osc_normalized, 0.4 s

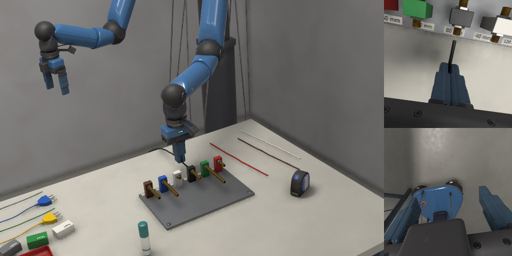R 577 -208 1046, 0 0 -100, 0 -100 0, 94. L 520 375 910, 0 0 -100, 95 -32 0, 4. Base. Camera 1484 1404 1731, -63 -63 -45, -68 73 -8

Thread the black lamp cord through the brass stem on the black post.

[0.000, 0.000, 0.000, 0.000, 0.000, 0.000, -1.00, 0.023, 0.054, -0.004, 0.000, 0.000, 0.000, 0.99, 0.000, 0.000, 0.000]
